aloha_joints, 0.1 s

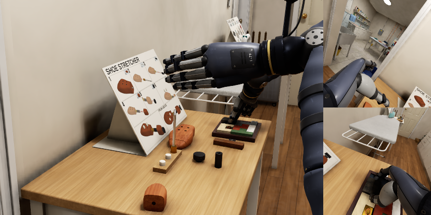R joints 66 113 -103 115 39 -60 149, 263 -658 38, 38 -7 -92, -39 -92 -10, 43, tips 15 17 124, 24 75 125, 6 76 125, -10 42 56, -22 42 51. L joints 56 23 -42 136 20 -89 117, 497 -3 371, 42 -83 -36, -90 -43 -7, 96, tips 15 12 123, 21 -106 124, 4 -106 125, -13 -107 122, -28 -104 102. Torso joints 684. Base. Camera 600 750 518, -5 -95 -30, -100 5 2
[0.983, 0.408, -0.734, 2.378, 0.351, -1.554, 2.049, 1.00, 0.015, 0.012, 0.123, 0.021, -0.106, 0.124, 0.004, -0.106, 0.125, -0.013, -0.107, 0.122, -0.028, -0.104, 0.102, 1.153, 1.976, -1.803, 2.007, 0.673, -1.047, 2.606, 0.45, 0.015, 0.017, 0.124, 0.024, 0.075, 0.125, 0.006, 0.076, 0.125, -0.010, 0.042, 0.056, -0.022, 0.042, 0.051, 0.684, 0.000, 0.000, 0.000]

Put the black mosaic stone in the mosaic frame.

[0.984, 0.407, -0.736, 2.376, 0.350, -1.554, 2.049, 1.00, 0.015, 0.012, 0.123, 0.021, -0.106, 0.124, 0.004, -0.106, 0.125, -0.013, -0.107, 0.122, -0.028, -0.104, 0.102, 1.155, 1.992, -1.804, 1.971, 0.752, -0.962, 2.552, 0.30, 0.018, 0.047, 0.116, 0.022, 0.060, 0.122, 0.006, 0.061, 0.121, -0.010, 0.042, 0.056, -0.022, 0.041, 0.051, 0.684, 0.000, 0.000, 0.000]
